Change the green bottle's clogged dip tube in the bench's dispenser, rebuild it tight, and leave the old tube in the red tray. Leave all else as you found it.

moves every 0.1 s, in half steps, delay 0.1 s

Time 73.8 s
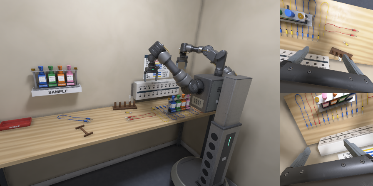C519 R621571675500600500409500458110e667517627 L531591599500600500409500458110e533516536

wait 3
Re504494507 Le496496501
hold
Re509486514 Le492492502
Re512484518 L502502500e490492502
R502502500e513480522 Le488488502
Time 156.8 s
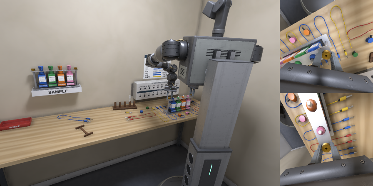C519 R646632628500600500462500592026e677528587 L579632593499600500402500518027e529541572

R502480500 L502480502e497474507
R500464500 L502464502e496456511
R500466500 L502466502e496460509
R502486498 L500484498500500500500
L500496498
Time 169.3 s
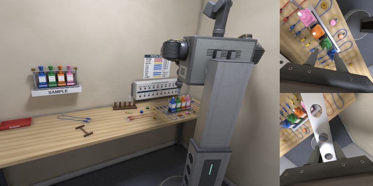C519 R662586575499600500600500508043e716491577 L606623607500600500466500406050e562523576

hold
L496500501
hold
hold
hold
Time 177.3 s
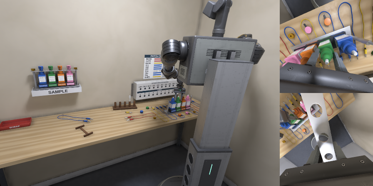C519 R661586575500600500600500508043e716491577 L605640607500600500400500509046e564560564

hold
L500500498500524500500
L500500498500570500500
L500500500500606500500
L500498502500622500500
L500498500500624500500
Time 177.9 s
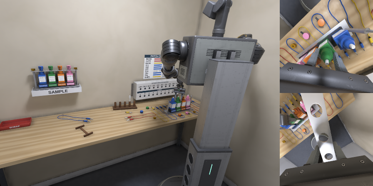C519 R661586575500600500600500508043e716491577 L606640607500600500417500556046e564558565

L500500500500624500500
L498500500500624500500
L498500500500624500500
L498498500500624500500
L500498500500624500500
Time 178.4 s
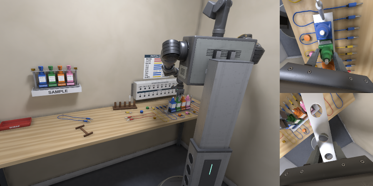C519 R661586575500600500600500508043e716491577 L605640607500600500508500600046e564554567

L500500498500624500500
L500500500500624500500
L500500500500624500500
L500498500500626500500
L502498498500624500500
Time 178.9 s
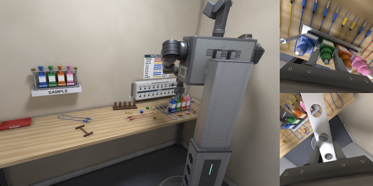C519 R661586575500600500600500508043e716491577 L605640607500600500591500541046e564550569

L500498498500624500500
L500500500500624500500
L500500500500624500500
L500500500500624500500e508470511
L500500500498624500500
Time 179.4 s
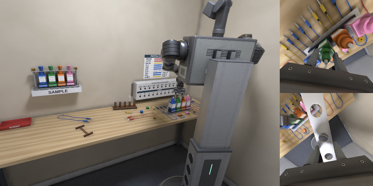C519 R661586575500600500600500508043e716491577 L606640607500600500581500441046e564544571

L500498500498626500500
L500498498500624500500
L498498498500598500500
L498500498500552500500
hold
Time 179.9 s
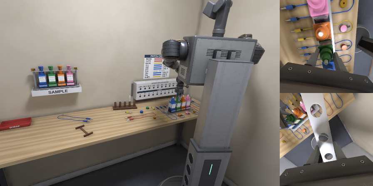C519 R661586575500600500600500508043e716491577 L606640607500600500499500400046e566538573

hold
hold
L500500500500500500460
L500500500500500500460
L500500500500500500460
hold
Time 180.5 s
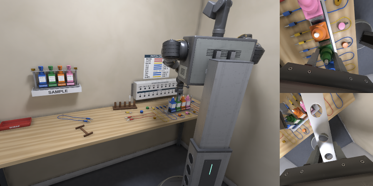C519 R661586575500600500600500508043e716491577 L606640607500600500496500400036e566538573

L500500500500500500490
L500500500500500500490
L500500500500474500490
L500500500500430500500
L500500498500396498500
L500500498500380498500
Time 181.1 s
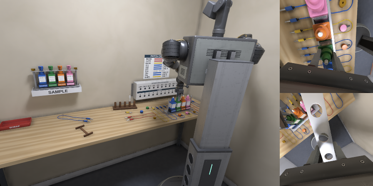C519 R661586575500600500600500508043e716491577 L606640607500600500525500403035e566541572

L500500498500380500500
L502500500500378500500
L502500498500378500500
L500500498500376500500
L500500498500378498500
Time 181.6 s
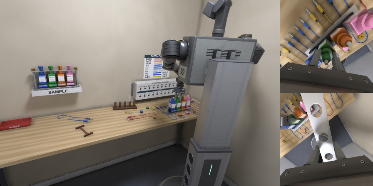C519 R661586575500600500600500508043e716491577 L605640607500600500596500472035e564547570

L500500500500380498500
L502500500500380500500
L502500500500378500500
L502500498500378500500
L502500500500376500500
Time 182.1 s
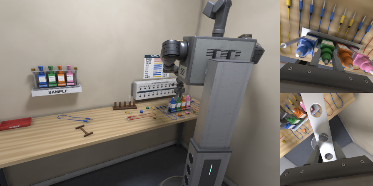C519 R661586575500600500600500508043e716491577 L605640607500600500574500568035e564551568

L502500500500378500500
L500500500502378500500
L500500498502378500500
L500500500502378498500
L500500500500378498500
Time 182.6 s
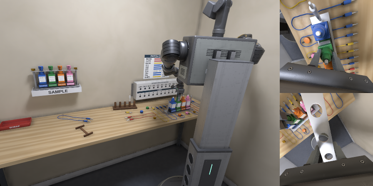C519 R661586575500600500600500508043e716491577 L605640607499600500479499598035e564556566

L500500500500378500500
L502500500500378500500
L502500500500380500500
L500500500500380500500
L500500498502378500500
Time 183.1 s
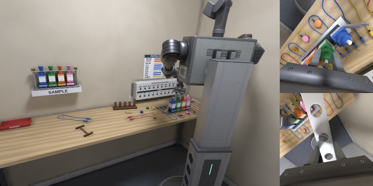C519 R661586575500600500600500508043e716491577 L605639607499600500405499532035e565559564

L500500498502404500500
L500500500500446498500
hold
hold
hold
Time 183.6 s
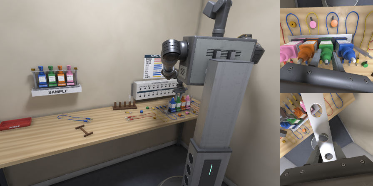C519 R661586575500600500600500508043e716491577 L605639607500600500403500478035e564561563

L502500500500500500511
hold
hold
hold
L498500498500526500500
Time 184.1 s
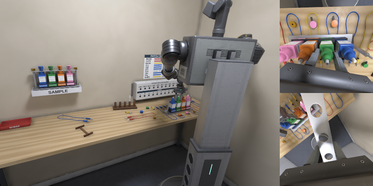C519 R661586575500600500600500508043e716491577 L606639607500600500403500478046e565561563

L498500498500570500500
L500498500500604500500
L500498500500618500500
L500500500500622500500
L498500500500622500500
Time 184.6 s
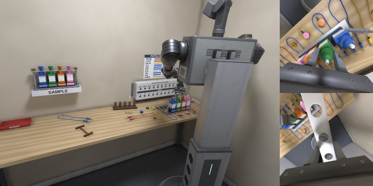C519 R661586575500600500600500508043e716491577 L606639607500600500416500555046e564558565

L498500500500622500500
L500500498500622500500
L500498500500622500500
L500498500500622500500
L500498500500622500500
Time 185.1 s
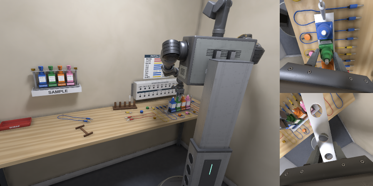C519 R661586575500600500600500508043e716491577 L605639607500600501505499600046e563555567

L500500498500622500500
L500500498500622500500
L500500500500622500500
L500500500500620500500
L500498500500620500500
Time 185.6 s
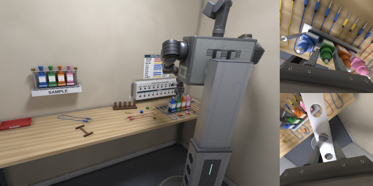C519 R661586575500600500600500508043e716491577 L605640607500600500589500547046e563551569

L500498500500620500500
L500498500500622500500
L500500500500622500500
L500500500500622500500e506470509
L500500498500620500500
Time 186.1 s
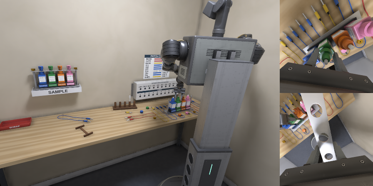C519 R661586575500600500600500508043e716491577 L606640607500600500585500448046e564545571

L500498498500622500500
L500498500500622500500
L498500500500620500500
L498500500500596500500
L500500498500552500500
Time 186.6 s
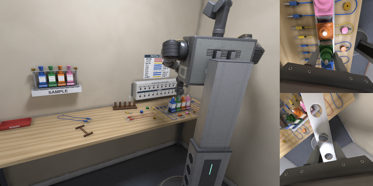C519 R661586575500600500600500508043e716491577 L605640607500600500503500400046e566539573

L500498500500516500500
hold
hold
L500500498500500500460
L500500498500500500460
L500500500500500500460
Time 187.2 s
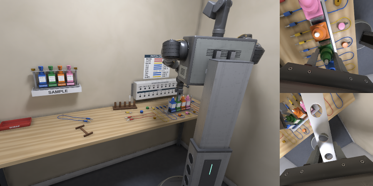C519 R661586575500600500600500508043e716491577 L606639607500600500496500400042e566538573

L500500500500498500464
L500500500500492500500
L500500500500454500500
L500500500500412500500
L500500500500384500500
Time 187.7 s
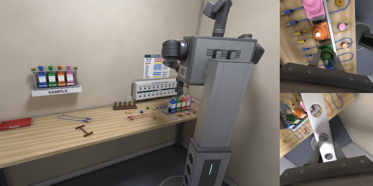C519 R661586575500600500600500508043e716491577 L606639607500600500515500401035e566540572

L500500498500378500500
L500500498500378500500
L500500498500380500500
L500500498500378500500
L500500498500378500500
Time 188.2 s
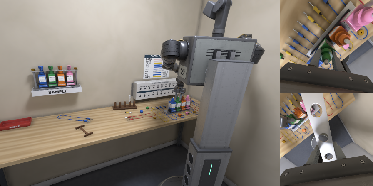C519 R661586575500600500600500508043e716491577 L605639607500600500592500461035e564546571

L500500498500378500500
L502500498500378500500
L502500500500378500500
L502500500500380500500
L500500500500378498500
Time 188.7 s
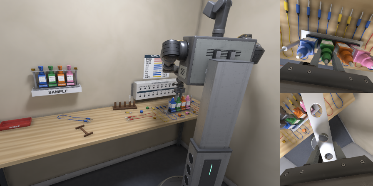C519 R661586575500600500600500508043e716491577 L605639607500600500580500560035e564551569

L500500498500378498500
L502500498500378498500
L502500500500378500500
L502500500500378500500
L502500500500380500500
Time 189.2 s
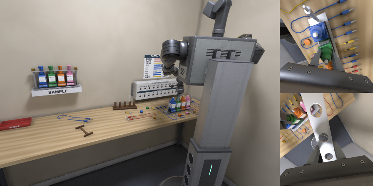C519 R661586575500600500600500508043e716491577 L605639607500600500489500599035e564555567

L502500500500380500500
L502500500500380500500
L500500500502378498500
L500500500502378498500
L500500500502378498500
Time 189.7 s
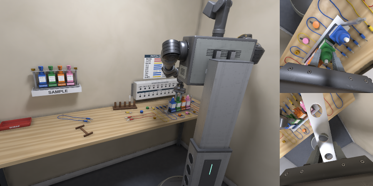C519 R661586575500600500600500508043e716491577 L605639607499600500409499541035e564559564

L502500500500386500500
L502500500500424500500
hold
hold
hold
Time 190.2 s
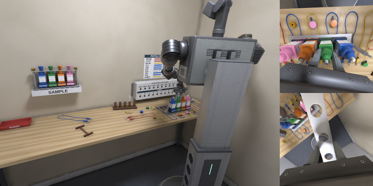C519 R661586575500600500600500508043e716491577 L605639607499600500402499478035e565561563

L500500500500500498511
hold
hold
hold
L500500500500508500500
L500500500500544500500
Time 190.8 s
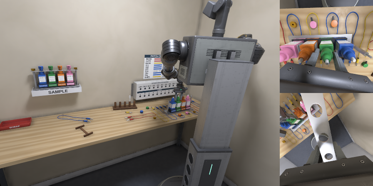C519 R661586575500600500600500508043e716491577 L606639607500600499402500478046e564561563

L500498500500586500500
L498498500500614500500
L500500498500618500500
L500500500500618500500
L500500498500620500500
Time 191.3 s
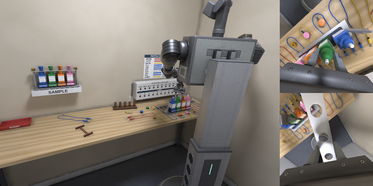C519 R661586575500600500600500508043e716491577 L606639607500600500415500553046e564558565

L498498500500620500500
L498498500500618500500
L500500500500618500500
L500500498500620500500
L500500500500620500500
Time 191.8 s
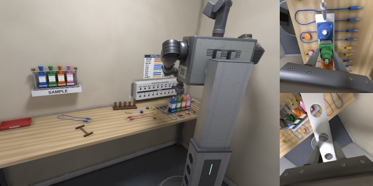C519 R661586575500600500600500508043e716491577 L606639607500600500501500600046e563554567

L500500500500620500500
L500498500500618500500
L500498498500620500500
L500500500500618500500
L500500500500618500500
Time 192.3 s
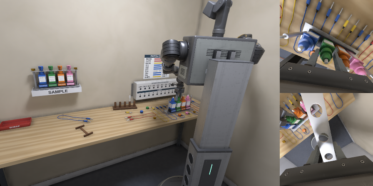C519 R661586575500600500600500508043e716491577 L605639607500600501586500551046e563550569

L500500498500620500500
L500498500500620500500
L500498500498620500500
L500498500500618500500
L500500498500618500500e504470509
